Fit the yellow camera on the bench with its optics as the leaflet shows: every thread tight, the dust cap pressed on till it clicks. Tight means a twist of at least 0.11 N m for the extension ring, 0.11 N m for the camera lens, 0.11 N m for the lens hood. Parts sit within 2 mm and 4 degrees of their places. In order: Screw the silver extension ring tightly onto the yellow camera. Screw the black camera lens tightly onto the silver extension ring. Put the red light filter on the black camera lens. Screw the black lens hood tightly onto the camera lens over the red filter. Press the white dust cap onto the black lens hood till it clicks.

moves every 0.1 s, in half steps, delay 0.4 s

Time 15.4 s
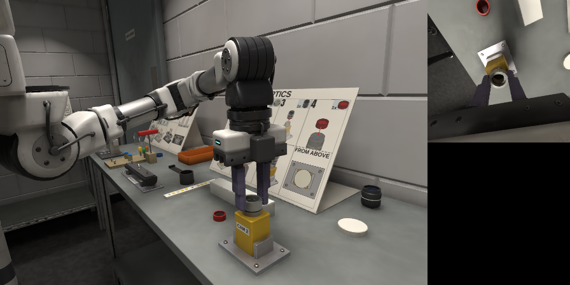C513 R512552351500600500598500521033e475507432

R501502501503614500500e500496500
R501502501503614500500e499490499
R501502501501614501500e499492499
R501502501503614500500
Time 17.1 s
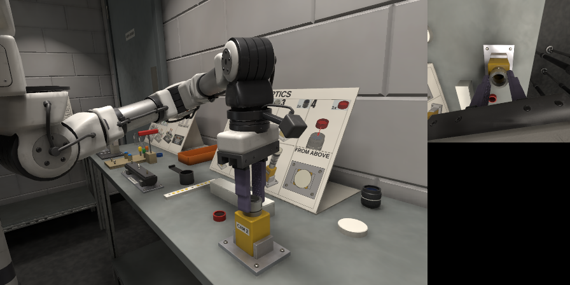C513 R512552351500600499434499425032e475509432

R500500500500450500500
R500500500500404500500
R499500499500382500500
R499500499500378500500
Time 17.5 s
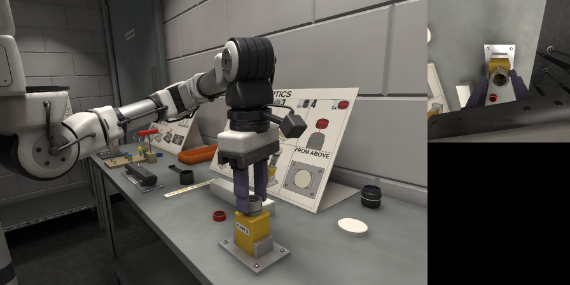C513 R512552352500600500434500425042e475509432

R500500500499378499500
R500500500499378499500
R500500500497378500500
R500500500497378500500e492480497
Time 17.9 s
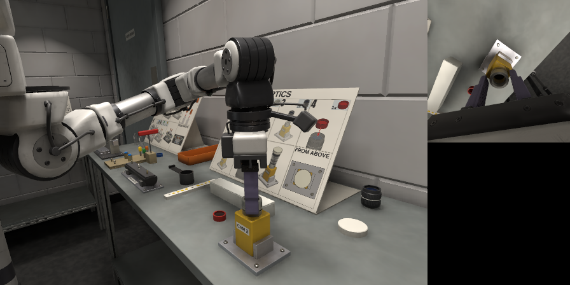C513 R512552351500600500497500400042e474503432

R500500500500378500500e497488497
R500500500500378500500e503504500
R500500500499378499500e500498497
R500500500499378499500e501506501
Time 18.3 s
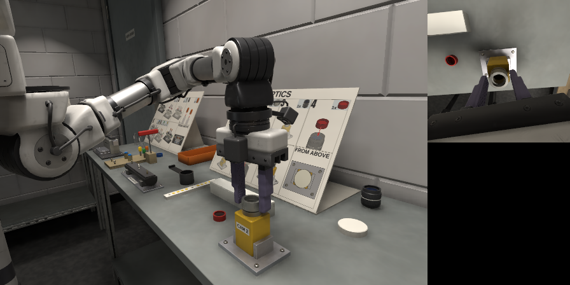C513 R512552352500600500576500435042e470494431

R500500500499378499500e499498499
R501500499499378499500e501504501
R500500500500378500500e500494497
R500498500497378500500e500502500
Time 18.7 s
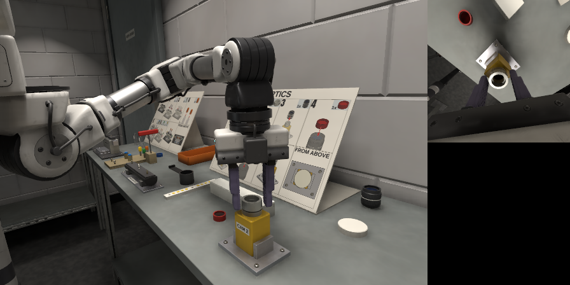C513 R512552352500600500598500519042e470493431

R500500500499378499500e497496500
R500500500500378500500e503508503
R500500500500378500500e500498500
R500500500499386499483e501506501
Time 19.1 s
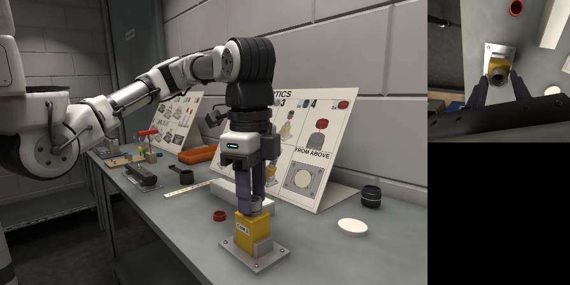C513 R512552351500600500536500593042e470493431

R499500501500428500500
R500500500500472500500
hold
hold
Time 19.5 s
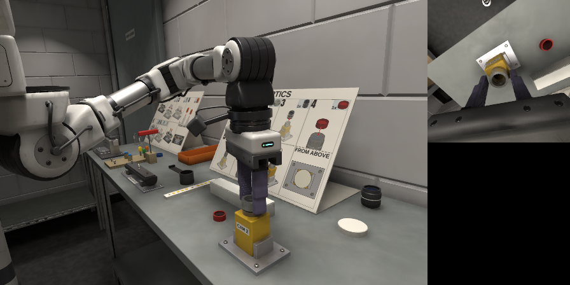C513 R512552352500600500452500587042e470493431

hold
R500500500500510500500
R500500500500550500490e508526503
R500500500500594500500
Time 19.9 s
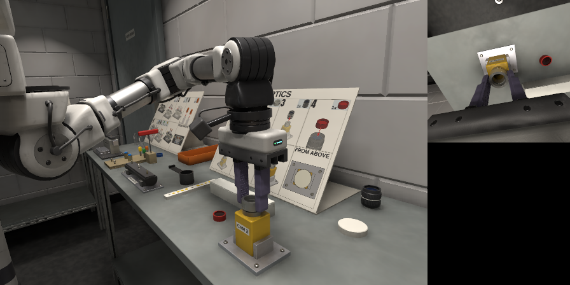C513 R512552352500600500441500581033e470493431

R500500500500618500500
R500500500501622501500
R500500500501622501500
R499500501500622500500
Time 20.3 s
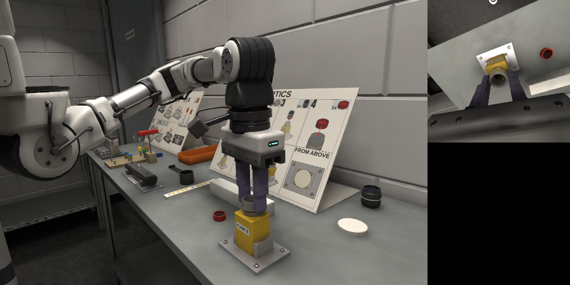C513 R512552351500600500462500593033e471495432

R500500503500622500500e501510501
R500500503503622500500
R500500503503622500500e500492497
R500500503503622500500e500498500
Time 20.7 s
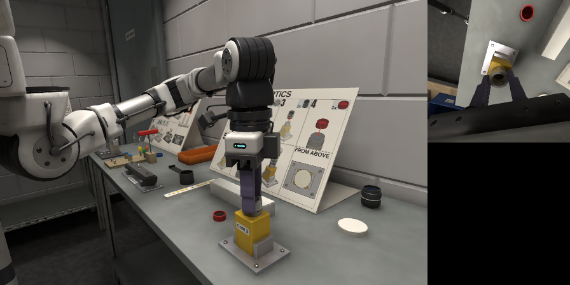C513 R512552351500600500549500587033e474504432

R500500503501622499500e497494500
R501500501503622500500e499494501
R501500501503622500500
R501500501501622499500e499494499
